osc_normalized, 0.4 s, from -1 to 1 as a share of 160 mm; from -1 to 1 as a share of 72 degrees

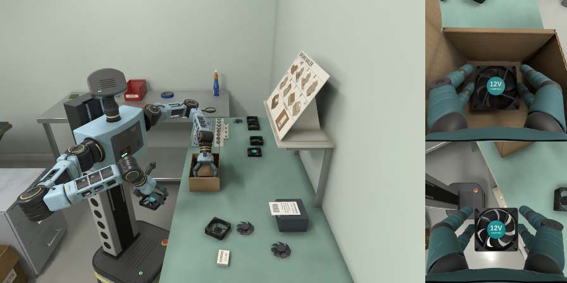R 379 -168 945, 0 47 -88, 100 0 0, 76, tips 19 -46 131, 19 46 131, -19 46 132, -19 -46 132. L 444 142 831, 30 -64 -71, -90 -43 0, 76, tips 19 46 131, 19 -46 131, -19 -46 132, -19 45 132. Base. Camera 1016 -862 1698, -40 77 -49, 89 45 -3

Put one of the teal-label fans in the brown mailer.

[0.000, 0.000, 0.000, 0.000, 0.000, 0.000, -0.35, 0.000, 0.000, 0.000, 0.000, 0.000, 0.000, 0.000, 0.000, 0.000, 0.000, 0.000, 0.000, 0.000, 0.000, 0.000, 0.000, 0.000, 0.000, -0.63, 0.000, 0.059, 0.000, 0.000, -0.059, 0.000, 0.000, -0.152, 0.001, 0.000, 0.152, 0.000, 0.000, 0.000, 0.000]
